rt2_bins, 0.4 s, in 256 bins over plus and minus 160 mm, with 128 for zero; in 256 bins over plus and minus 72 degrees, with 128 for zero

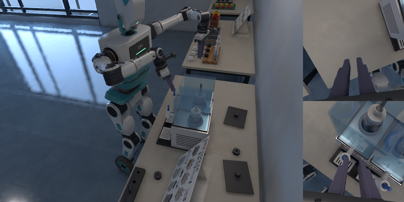R 399 -43 1042, 26 23 -94, 68 -73 1, 22. L 420 300 1100, 0 -1 -100, 0 -100 1, 16. Base. Camera 922 -961 1809, -47 62 -63, 83 56 -6

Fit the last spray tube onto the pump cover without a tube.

0 137 53 123 128 128 105 179 128 128 128 128 128 128 224 128 128 128
